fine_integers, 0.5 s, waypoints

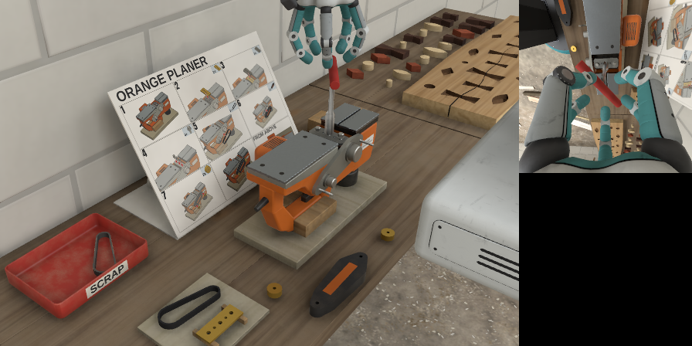R 510 -151 328, -7 -4 -100, 53 -85 0, 55, tips 0 -35 147, 34 -11 147, 21 29 147, -21 29 146, -34 -11 147. Base. Camera -1 673 698, 53 -65 -54, -78 -63 0
51044,-15078,32836,29937,8642,-1284,5516,0,-3544,14663,3371,-1092,14679,2069,2877,14688,-2129,2885,14626,-3368,-1117,14656,0,0,0

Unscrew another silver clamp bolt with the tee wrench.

51029,-15083,32801,29830,-7026,-1212,5490,0,-3569,14653,3332,-1135,14670,2130,2920,14717,-2119,2880,14619,-3385,-1088,14654,4,9,0
